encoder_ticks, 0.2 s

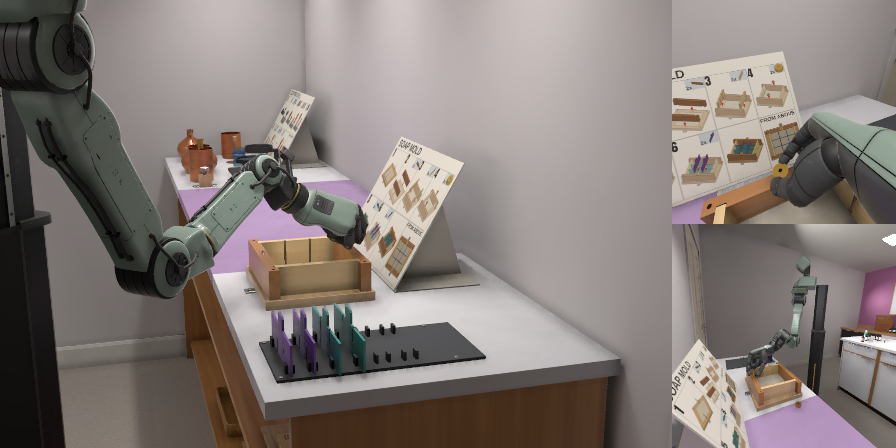R joints -91 24 89 -34 -70 96, 171 713 102, -10 67 -74, 99 14 -1, 11, tips 19 35 149, 21 76 150, 8 54 76, -14 52 67. Torso joints 686. Base. Camera 984 -833 559, -46 85 -24, 88 48 -1
1017,2320,3057,1664,1249,3146,11,19,35,149,21,76,150,8,54,76,-14,52,67,686,0,0,2048

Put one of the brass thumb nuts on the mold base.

970,2367,2976,1545,1158,3307,0,20,44,146,22,68,148,8,54,76,-14,52,67,686,0,0,2048
